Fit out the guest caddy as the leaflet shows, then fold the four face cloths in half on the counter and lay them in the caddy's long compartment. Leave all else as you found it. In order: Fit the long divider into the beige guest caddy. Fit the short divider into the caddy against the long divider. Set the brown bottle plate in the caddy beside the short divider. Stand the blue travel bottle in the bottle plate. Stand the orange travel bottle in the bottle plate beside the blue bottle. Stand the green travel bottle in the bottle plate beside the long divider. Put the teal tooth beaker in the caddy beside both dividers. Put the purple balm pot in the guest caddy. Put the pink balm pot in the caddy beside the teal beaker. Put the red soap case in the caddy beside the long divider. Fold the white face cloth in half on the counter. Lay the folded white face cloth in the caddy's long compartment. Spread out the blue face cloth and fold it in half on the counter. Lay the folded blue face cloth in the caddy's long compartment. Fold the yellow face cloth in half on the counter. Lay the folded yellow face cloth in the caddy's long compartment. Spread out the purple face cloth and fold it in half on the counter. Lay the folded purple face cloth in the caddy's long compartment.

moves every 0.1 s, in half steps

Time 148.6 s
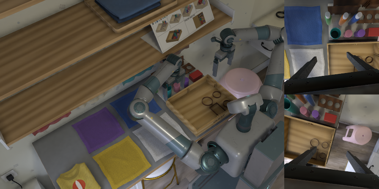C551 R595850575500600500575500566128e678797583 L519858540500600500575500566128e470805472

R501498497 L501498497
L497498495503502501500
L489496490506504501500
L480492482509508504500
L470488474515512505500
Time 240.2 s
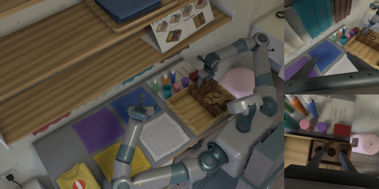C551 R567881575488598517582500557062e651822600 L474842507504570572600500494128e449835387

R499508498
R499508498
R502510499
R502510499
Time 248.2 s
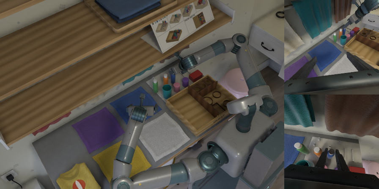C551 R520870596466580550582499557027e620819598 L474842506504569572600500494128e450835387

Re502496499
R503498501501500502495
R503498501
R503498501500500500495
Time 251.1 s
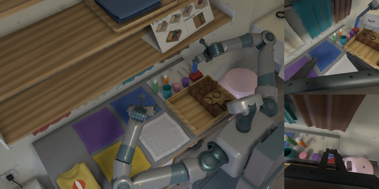C551 R558854603466579550582500557022e659816597 L474841507504569572600500494128e449835387

R535492492
hold
hold
R503498498
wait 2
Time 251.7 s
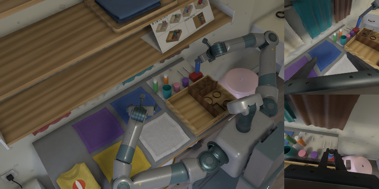C551 R561854602466580550582500557022e662816597 L474842507504570572600500494128e449835387

B496500500
B484500500
B467500500
B455500501
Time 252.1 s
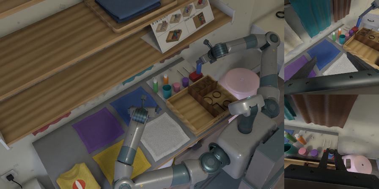C551 R563855600466580549582500557022e667816592 L476842505504570571600500494128e454835382

B451500501
B457500500
B470500500
B487500500
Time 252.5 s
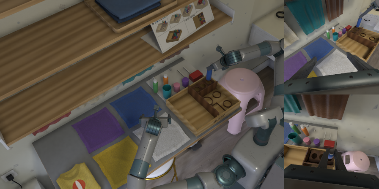C551 R578853583465579550582500557022e678816578 L491841487503569572600501495128e466835368

hold
hold
hold
hold
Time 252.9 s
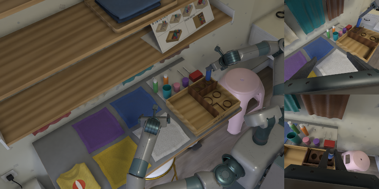C551 R576854584466580550582500557022e678816578 L490842489504570572600500495128e466835368

hold
hold
hold
hold
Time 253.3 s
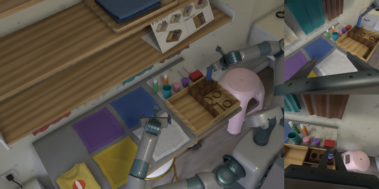C551 R577854584466580550582500557022e679816578 L491842488504570572600500495128e466835368

hold
hold
hold
R502502496
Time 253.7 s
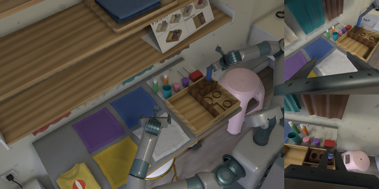C551 R577854584466580550582500557022e679816578 L491842488504570572600500495128e466835368

R504508495
R506512494
R506512494
R503510493
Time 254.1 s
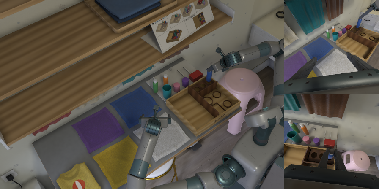C551 R578856583466580550582500557022e679817578 L491842488504570572600500495128e466835368

R502510496
R502512496
R503512498
R502512499
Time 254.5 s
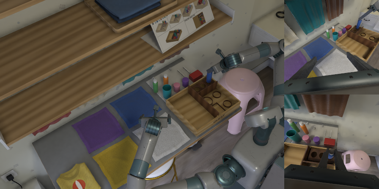C551 R578858582466580550582500557022e679818579 L491842488504570572600500495128e466835368

R502512499
R502514499
R502514499
R502512499
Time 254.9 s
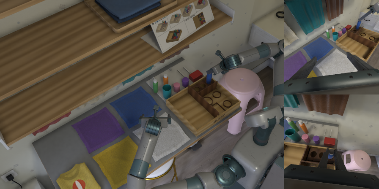C551 R578861582466580550582500557022e679819579 L491842488504570572600500495128e466835368

R502510499
R503510498
R503512498
R502512499
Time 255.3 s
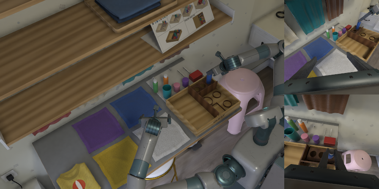C551 R578863582466580550582500557022e679821579 L491842488504570572600500495128e466835368

R502512499
R502512499
R502512499
R502512499
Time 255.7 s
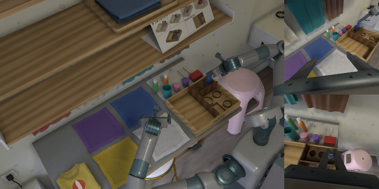C551 R578865583466580550582500557022e679822580 L491842488504570572600500495128e466835368

R502512499
R503512498
R503512498
R502512499
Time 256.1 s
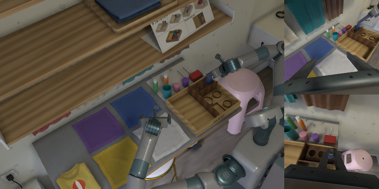C551 R578868582466580550582500557022e679823580 L491842488504570572600500495128e466835368

R502512499
R501514497
R501512497
hold
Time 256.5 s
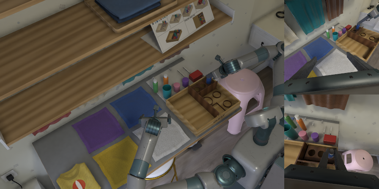C551 R578870582466579550582500557022e679824580 L491841488504570572600500495128e466835368

R502498499
hold
hold
hold
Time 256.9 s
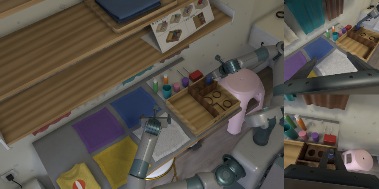C551 R578870583466580550582500557022e679824580 L491842488504570572600500495128e466835368

hold
hold
R502498499500500500518
hold
hold
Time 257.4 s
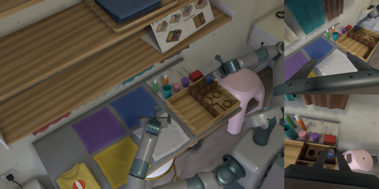C551 R578870583466580550582500557040e679824580 L491842488504570572600500495128e466835368

hold
R502492496
R506482491
R503470486
R495460480498500501500
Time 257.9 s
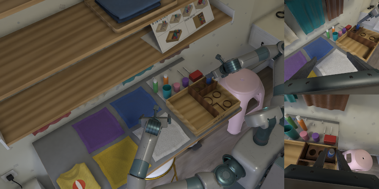C551 R578867581466580550582500557040e679823580 L491842488504570572600500495128e466835368

R472458477
R445464480
R423474486
R411486496
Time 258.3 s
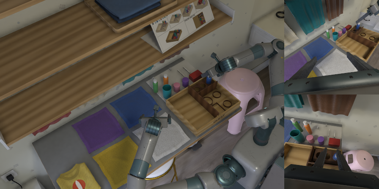C551 R570861578465580549582501557040e670818580 L491842488504570572600500495128e466835368

R404496505
R404500508e406490499
R403502510e408490495
R403500510
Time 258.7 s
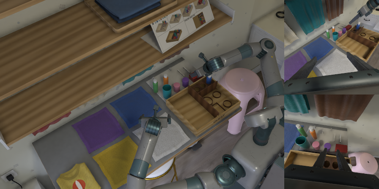C551 R554861580466580549582500557040e654816580 L491842488504570572600500495128e466835368

R405500509
R405500509
R405500509
R403500510
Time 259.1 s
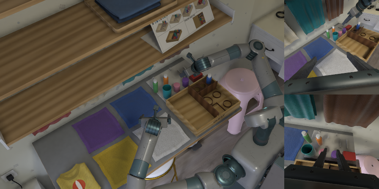C551 R534861582466580549582500557040e639815578 L491842488504570572600500495128e466835368

R403502510
R403502510
R409504509
R421510509
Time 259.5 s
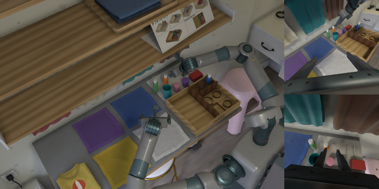C551 R519862583466580549582500557040e624816575 L490842488504570572600500495128e466835368

R441516511
R461520512
R477520512
R484522512
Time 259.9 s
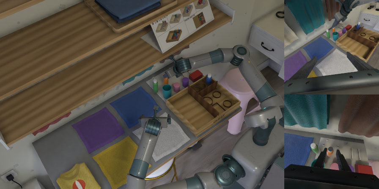C551 R510866585466580549582500557040e616819573 L491842488504570572600500495128e466835368

R487522513
R487520513
R489516509
hold
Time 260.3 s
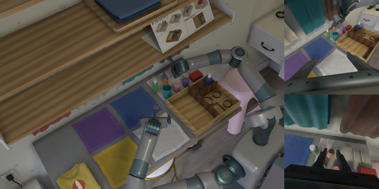C551 R507870587466580549582500557040e614821572 L491842488504569572600500495128e466835368

hold
R503500501
hold
hold
hold
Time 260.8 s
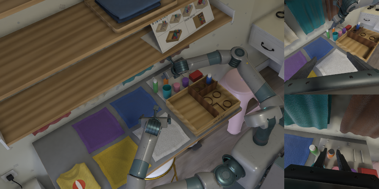C551 R507870587465580549582500557040e614822572 L491842487504569572600500495128e466835368

R503498501500500500495
hold
R502496499500500500495
hold
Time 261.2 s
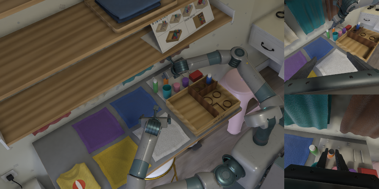C551 R507870588466580549582500557030e614822572 L491842488504570572600500495128e466835368

R503498498500500500495
R504498500
R504498500500500500495
hold
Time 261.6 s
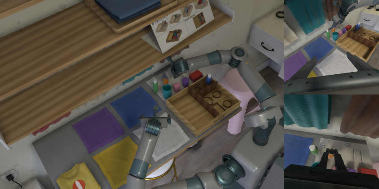C551 R507870587466580549582500557022e614821572 L491842487504569572600500495128e466835368

R503498501500500500495
hold
R503498501500500500495
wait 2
R504488500
R506478499
R513464502
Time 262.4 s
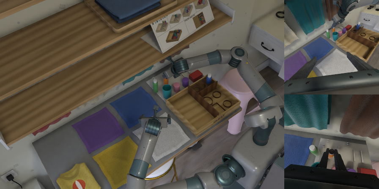C551 R507869588466580549582500557022e614821572 L491842488504570572600500495128e466835368

R524456504
R541448510
R555444513
R564448512
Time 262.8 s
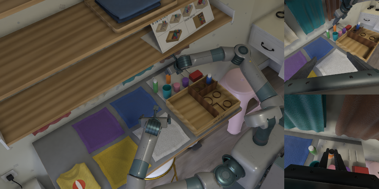C551 R513861589466580549582500557022e619817573 L491842487504569572600500495128e466835368

R569454509
R574466502
R580478496
R583486489
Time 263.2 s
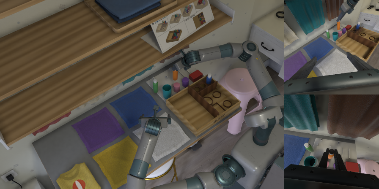C551 R525855590465580549582500557022e630814576 L491842488504569572600500495128e466835368

R584490488
R586492487
R586494487
R585494485e571496508
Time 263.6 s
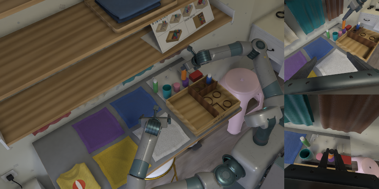C551 R539854588465580550582500557022e643814579 L491842488504569572600500495128e466835368

R583494482
R581496479
R581498476
R580500474
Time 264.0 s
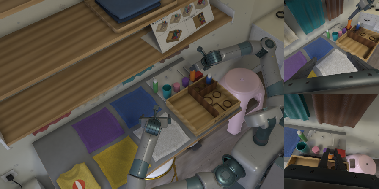C551 R553853584465580549582500557022e655813579 L491842488504569572600500495128e466835368

R578504471
R566508466
R553514465
R538514467
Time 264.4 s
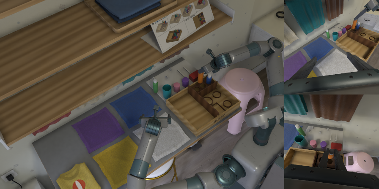C551 R563854580465580549582500557022e664814580 L491841488504569572600500495128e466835368

R525512473
R515506482
hold
hold
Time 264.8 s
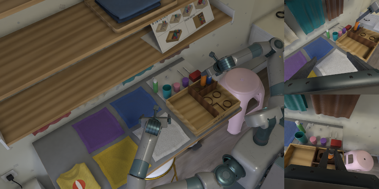C551 R567856576466580549582500557022e666815580 L491842488504570572600500495128e466835368

hold
R502500499
R503504498
R504508495
R504510495
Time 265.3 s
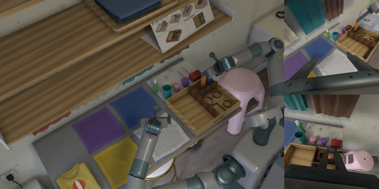C551 R568857575466580549582500557022e666815580 L491842488504570572600500495128e466835368

R504512495e500502500
R503512498
R503512498
R502510499
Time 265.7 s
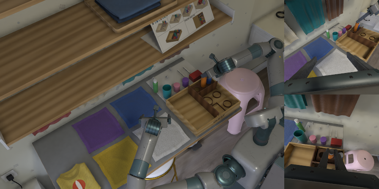C551 R568860575466580549582500557022e666816580 L491842488504570572600500495128e466835368

R502512499
R502512499
R502512499
R502512499
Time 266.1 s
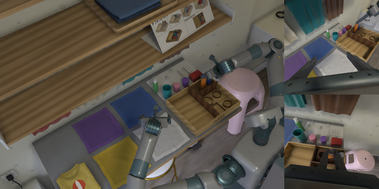C551 R568862575466580549582500557022e666817580 L491842488504570572600500495128e466835368

R504512500
R504514500
R503514498
R502512499
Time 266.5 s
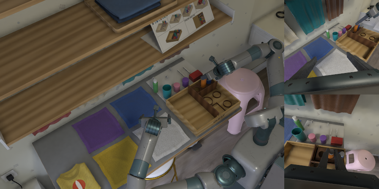C551 R568865575466580549582500557022e666818581 L491842488504570572600500495128e466835368

R502512499
R502512499
R502512499
R502512499
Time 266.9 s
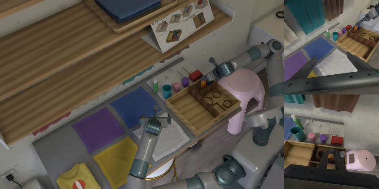C551 R568867575466580549582500557022e666820581 L491842488504570572600500495128e466835368

R502512499
R502512499
R502512499
R502510499
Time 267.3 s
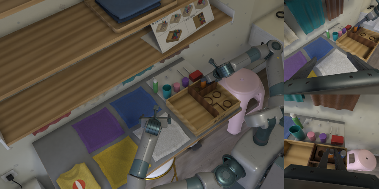C551 R568870575466580549582500557022e666821582 L491842488504570572600500495128e466835368

hold
R502498499
hold
hold
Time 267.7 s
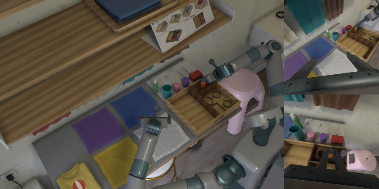C551 R568870575466580549582500557022e666821582 L491842488504570572600500495128e466835368

hold
hold
hold
R503498498500500500518
hold
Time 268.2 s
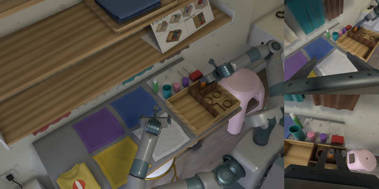C551 R568870575466580549582500557040e666821582 L491842488504570572600500495128e466835368

hold
hold
R503494498
R506486494
R505474490
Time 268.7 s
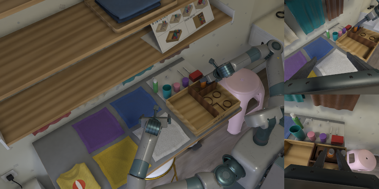C551 R568868574466580549582500557040e666821581 L491842488504570572600500495128e466835368

R497462483
R479456478
R453460477
R427470481
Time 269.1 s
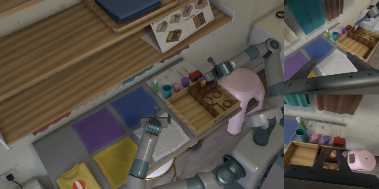C551 R565862572466580549582500557040e661816580 L491841488504570572600500495128e466835368

R412484491
R406494499
R405500502
R406500504e414496487
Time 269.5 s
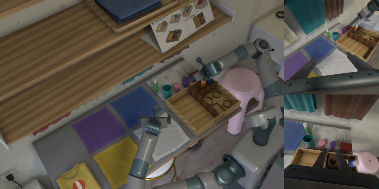C551 R547861571466580549582500557040e646814579 L491842488504570572600500495128e466835368

R406500504e418496485
R404500505
R406500504
R404500505
